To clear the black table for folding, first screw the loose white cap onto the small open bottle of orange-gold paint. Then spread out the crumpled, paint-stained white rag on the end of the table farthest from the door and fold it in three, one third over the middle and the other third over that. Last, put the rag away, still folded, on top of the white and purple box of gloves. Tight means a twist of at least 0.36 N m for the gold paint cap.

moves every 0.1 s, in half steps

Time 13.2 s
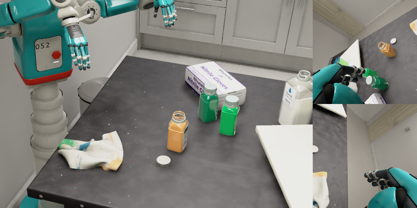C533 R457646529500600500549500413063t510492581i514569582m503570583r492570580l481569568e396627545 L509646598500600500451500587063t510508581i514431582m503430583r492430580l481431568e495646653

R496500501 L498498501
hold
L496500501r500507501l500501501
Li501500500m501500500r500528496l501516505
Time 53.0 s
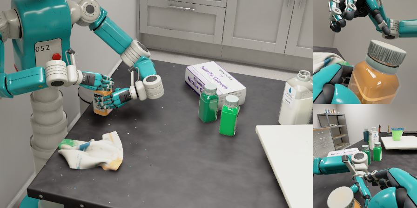C533 R465679561512556582599501485063t510492581i514567583m503570583r492570580l482568568e389673541 L465699570417531547550500587044t510496582i514442583m502442583r492442580l481442572e488688620

R520496501496432499500 L496498499500546500500
R518496503494438498500 L494496500500542500500
R514496504496452499500 L494496500501534498500e489478446
R507498504498468499500 L496496501501524498500
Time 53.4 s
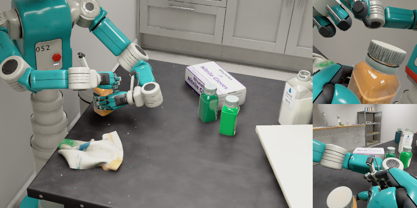C533 R468678561480558579597500525063t510492581i514567583m503570583r492570580l482568568e408667546 L466699570434531568572500570044t510496582i514442583m502442583r492442580l481442572e486685608

R501498504498484499500
R495500503
hold
hold
hold
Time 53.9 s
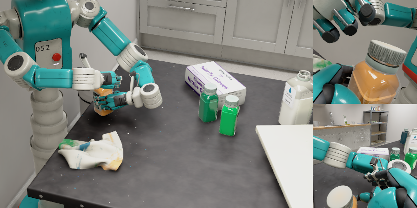C533 R469678561477559577596500529063t510492581i514567583m503570583r492570580l482568568e411665548 L466699570436531570574500568044t510496582i514442583m502442583r492442580l481442572e486683606

hold
R493498504
R490498506
hold
R493498504
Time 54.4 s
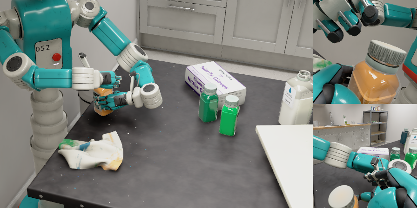C533 R468678561477559577596500529063t510492581i514567583m503570583r492570580l482568568e411666547 L466699570436531570574500568044t510496582i514442583m502442583r492442580l481442572e486683606

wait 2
R495498503
Ri501503499r500496501l500499500
Rm501500500r500477498l501489504
Ri502503499r501459482l503469500
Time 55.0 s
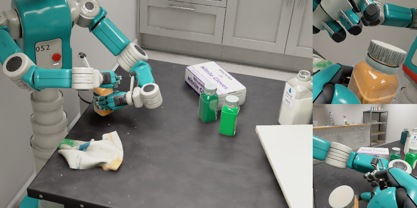C533 R468678561477559577596500529063t510492581i514567583m503570583r492564581l482565570e411666547 L466699570436531570574500568044t510496582i514442583m502442583r492442580l481442572e486683606

Rm501500500r501463468l504460482 Li500524496m501513497l498504501
Rm501500500r501479466l503470469
Rr501495479l501488471
Rl500500486
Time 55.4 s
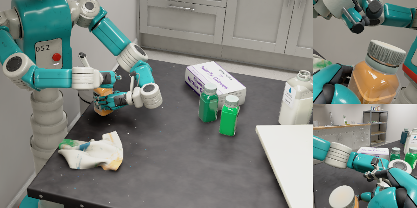C533 R468678561477559577596500529063t510492581i515568583m504570583r493527546l486525545e411666547 L466699570436531570574500568044t510495582i514442583m503441583r492442580l480442572e486683606

Rr500500497l500501495
R494506509500494500500r500500499 L495498503500502500500
R492520523500484500500 L495498503500506500500
R489528534500480500500t500507501i500496500m500495500 L496498501500508500500l500503501e499486481
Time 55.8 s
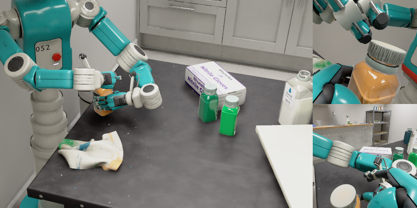C533 R468680563473559576594500534063t510492581i515569582m504570583r493527544l485526540e412666548 L466699570437531571575500566044t510495582i514442583m503441583r492442580l480442572e486683605

R484526539500486500500i500496500e498516501 L496496501500510500500e501484480
R483518533501494498500i500497500m500495500e489514495 L497496503498508499500e498488483
Ri500501499m500497500 L495496503
R494500507
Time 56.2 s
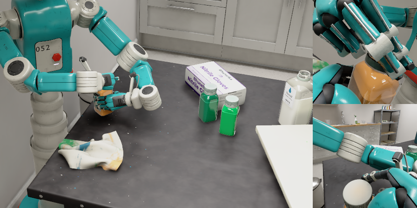C533 R466684568468559574592499540054t510499582i515562584m504564583r493527544l485526540e410669548 L466699570441531574578500562044t510495582i514442583m503441583r492442580l480441572e486681604

Rt500499500i500504499
Rt500510501i500502500m500495500r500500499l501500499
Rt500503500i501504499m500496500r501500500
Ri501501499m500495500r501500500
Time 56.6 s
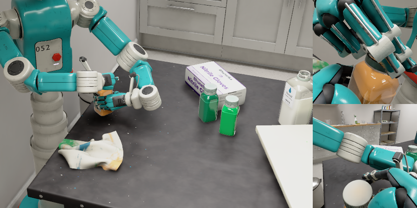C533 R466684569468559574592500540048t510504583i515564584m504560583r493527543l486526539e410669548 L466699570441531574578500562044t510495582i514442583m503441583r492442580l480441572e486681604

Rt500500499i500499499m500495500r500500501
Rt500502499i500497499m500495500r499500500
Rt500503499i500497499m500495500
Rt500505500i500495500m500495500
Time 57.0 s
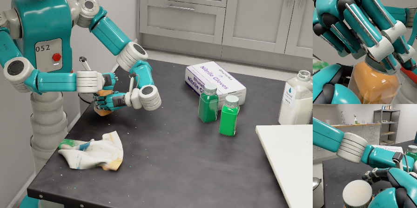C533 R466684568468559574592500540043t510505582i516562583m504555583r493526544l486526539e410669548 L466699570441531574578500562044t510495582i514442583m503441583r492442580l480441572e486681604

Rt500506500i500494500m501500500 Lt503459484r501508500l501503501
Ri500494500m500501500
Rt499500500i500495500
Rt500499500i500494500
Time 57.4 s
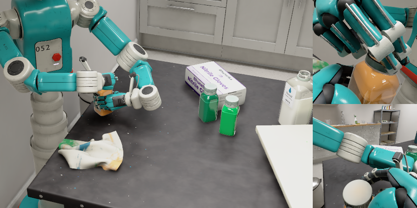C533 R466684568468559574592500540038t510508582i516556583m504556583r493526544l486526539e410669548 L466699570441531574578500562044t510496582i514442583m503441583r492442581l481441572e486681604

hold
Rt501515498i500495500m500494499
Rt502530491i499488498m500486496r500500498l500500499
Rt504541482i498481496m499481494l500500498
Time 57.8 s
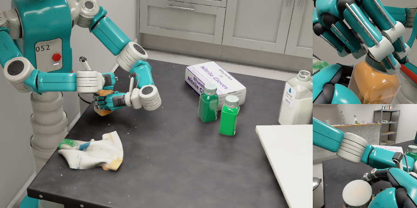C533 R466684568468559574592500540035t510509582i516554583m504554582r493526543l486526539e410669548 L466699570441531574578500562044t510496582i514442583m503442583r492442581l481441572e486681604

Ri498480495
Rt504539482i498478494m500479493r500500498
Rt504538481i498477494m501483494l501500498
Rr500500498
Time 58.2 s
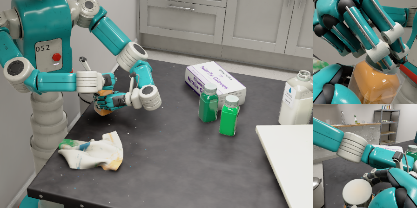C533 R466684568468559574592500540032t510510582i517554583m503551582r493526541l486526536e410669548 L466699570441531574578500562044t510496582i514442583m503442583r492442581l481441572e486681604

hold
hold
R495498503500510500500r500500498l500500499 L497498503500492500500
R493498502500522500500 L497498503500482500500
R492498500498538499500t504535484i497479495m502485495 L497498505500470500500
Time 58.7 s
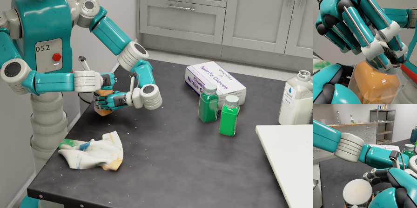C533 R466684569473558577594500533032t509511582i517554583m502552583r493526539l486526535e407671547 L466699570436531570574500567044t510496582i514442583m503442583r492442581l481441572e487682606

R492500500498548499500t503529489i497483496m502488496r500501499l500501499 L497498505500462500500
R492500500501552498500t503531488i498482496m501487495 L497498505500458500500
R491498502501554498500t503534485i498480495m500485494 L497498505500456500500
R491498502501554498500t504537482i498478494m500484494r500501499 L497498505502458501500
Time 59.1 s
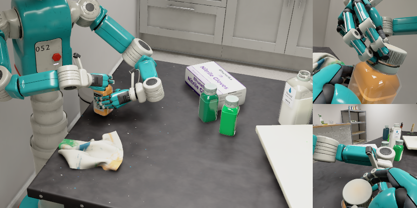C533 R465684568502559581600501497033t510510582i516554583m503552583r494527538l486527534e394674543 L465699570419531549552501586044t510496582i514442583m503442583r492442581l481441572e490684618

R491500502501554498500t504539481i497477494m501483493 L498498506502458501500
R491500502500554500500 L497498505500458500500
R493498504500554500500r500501500l500501500 L497498505500458500500e508492558
R493498504501554498500 L497498505500456500500
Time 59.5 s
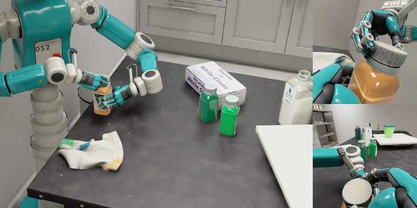C533 R465685569532559574592501460032t510510582i516554583m504552583r494528537l486527534e384674541 L465699570408531523524500597044t510496582i514442583m503442583r492442581l481441572e492684631

R493498504501554498500 L497498505500456500500i499523496r500507499
R493498504499554498500 L497498505500458500500
R495498503499554498500 L497500505500458500500
R495498503499556498500 L495500505500458500500
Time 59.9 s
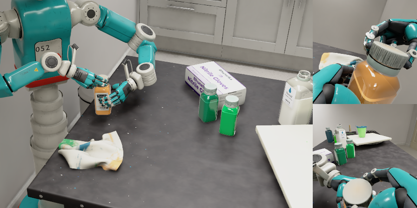C533 R464685569557559557570500429032t510511582i516554583m504552583r494528537l486528534e384680544 L465699570405531493493500600044t509496582i514442583m503442583r492441580l482440572e492681642

R495498503499556498500 L495498505500456500500
R495498503499556498500e539528527 L495498505500456500500t505459485l499505501
R497498503498554499500 L495500505502458501500
R497498503498554499500 L497500503502458501500
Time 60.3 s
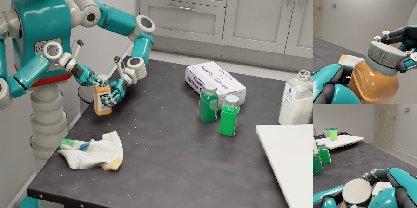C533 R464685569575559530537500407032t511510582i516554583m504552583r494528537l486528534e391687549 L465699569412531465463500593044t509496582i514442583m503441583r492441580l481441572e491676650

R497498505498552499500 L497500503500458500500
R495498505498544499500 L497500505500466500500
R495498503498532499500 L497500505500474500500t505458484m499513498l499505501
R496498501498518499500
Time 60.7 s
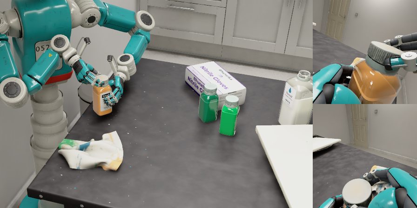C533 R464685570581559506507501400032t511510582i516554583m504552583r494528537l486528534e401690556 L465699569423531444441501581044t510496582i514442583m503442583r492441580l481442572e491674653

hold
hold
R496498501498506499500 L498500501502494501500
R497498503498514499500 L497500503502488501500
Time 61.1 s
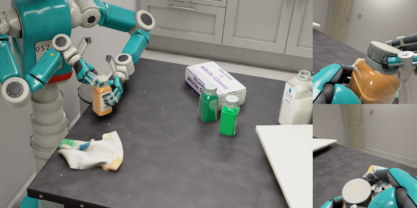C533 R464685570581559502502501400032t511511582i516554583m504552583r494528537l486528534e402691557 L465699569425531442439500579044t510496582i514442583m502442583r492442580l481442572e491674653

R497496503498522499500 L497498503500482500500
R497496503498526499500e522520543 L499498504500478500500
R497498503498524499500e513534559 L497500503502480501500
R495500503498520501500e508530556 L497500503502486501500
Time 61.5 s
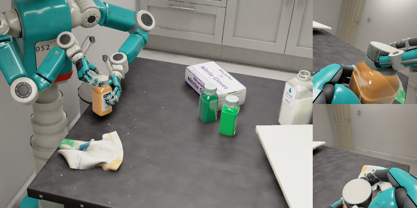C533 R464685570581558490487501401032t508511582i517554583m504552583r494528537l486528534e406695565 L465699569433530432429500570044t510496582i514442583m502442583r492441580l481442572e491673653

R496498501498512501500 L499500504502492501500
R496498499
hold
Rt508538481i497476493
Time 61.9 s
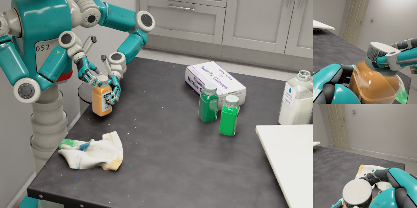C533 R464685570580559486483501402032t508511582i517554583m504552583r494528537l486528534e406696569 L465699569435531431427500569044t509496582i514442583m502441583r492441580l480441572e491674653

L499498502501496498500
R496496499498508499500e504506516 L498498501500492500500
R496496499498514499500e506512531 L497498503502488501500
R498498501498516499500e509510536 L499500504502486501500t506458484l501506501
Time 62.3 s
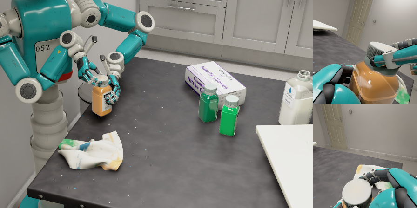C533 R464685570579559483478501403032t508510582i518553583m505552583r494528537l486528534e407698573 L465699569438531428424500565044t509496582i514442583m502441583r492441580l480441572e491674653

R498498501496516499500e508506531 L499500504500488500500
R496498499496512499500 L497498503500490500500
Rt510539481i495477492m499482493
R496498499 L499498502
